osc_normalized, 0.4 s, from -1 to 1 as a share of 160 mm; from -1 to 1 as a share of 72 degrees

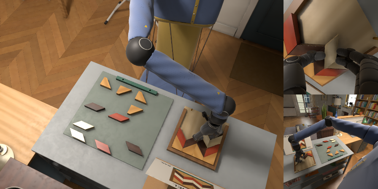R 748 220 43, 1 0 -100, -51 86 -1, 28, tips 0 -26 159, 15 25 160, -15 25 160. Camera 1303 -52 1411, -48 -7 -88, -18 98 2

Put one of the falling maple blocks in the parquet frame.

[0.018, -0.001, -0.027, 0.000, 0.000, 0.000, 0.82, 0.000, -0.018, 0.010, 0.000, 0.009, 0.004, 0.000, 0.009, 0.004]
